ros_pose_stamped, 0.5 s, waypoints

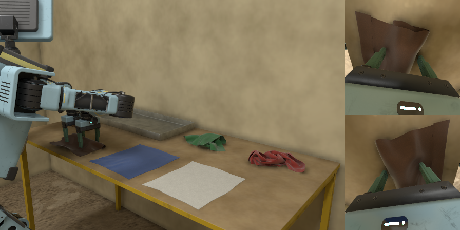R 410 -65 822, 0 0 -100, -100 0 0, 85. L 407 54 822, 0 -1 -100, 100 0 0, 85. Base. Camera -471 -1357 1366, 73 63 -26, 65 -76 1
right_pose: {position: {x: 0.4104, y: -0.0645, z: 0.8216}, orientation: {x: -0.707, y: 0.707, z: -0.001, w: 0.001}}
right_gripper: {position: 0.0849}
left_pose: {position: {x: 0.4074, y: 0.0542, z: 0.8221}, orientation: {x: 0.706, y: 0.708, z: -0.005, w: 0.002}}
left_gripper: {position: 0.0847}
base: {forward: 0.0000, left: 0.0000, turn_left: 0.000}

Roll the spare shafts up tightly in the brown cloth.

right_pose: {position: {x: 0.4105, y: -0.0645, z: 0.8175}, orientation: {x: -0.707, y: 0.707, z: -0.002, w: 0.002}}
left_pose: {position: {x: 0.4073, y: 0.0542, z: 0.8174}, orientation: {x: 0.706, y: 0.708, z: -0.005, w: 0.003}}
